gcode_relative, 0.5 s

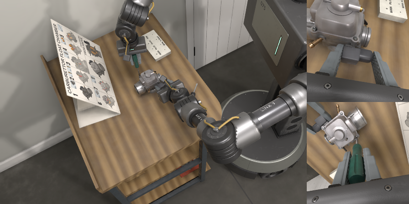R 609 -156 962, 0 0 -100, 99 -14 0, 20. L 523 -86 834, 19 -79 -58, -97 -24 0, 50. Base. Camera 623 654 1989, -3 -50 -86, -96 26 -12

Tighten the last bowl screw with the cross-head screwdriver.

T1 G91 G1 X-0.9 Y-0.2 Z2.7 A0.0 B0.0 C0.0 S10.4
T2 G91 G1 X0.0 Y0.0 Z0.0 A0.0 B0.0 C0.0 S40.9
